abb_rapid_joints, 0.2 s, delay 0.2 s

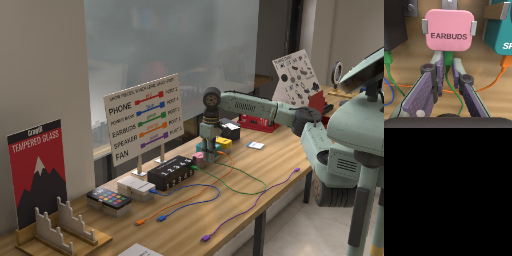R joints 56 104 -81 85 103 -100 29, 771 -117 56, 0 0 -100, 4 -100 1, 12. Torso joints 568. Base. Camera -202 1342 830, 55 -76 -35, -80 -59 1
MoveAbsJ [55.9,104.2,-80.9,84.6,103.1,-100.0,28.5], vmax, fine, tool0;
g_MoveTo 12.3;
Set_torso [568.1];
Set_base [0.0,0.0,0.0];

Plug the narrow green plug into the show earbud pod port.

MoveAbsJ [56.0,104.2,-80.8,84.8,103.1,-100.0,28.7], vmax, fine, tool0;
g_MoveTo 24.5;
Set_base [-0.1,0.0,0.0];
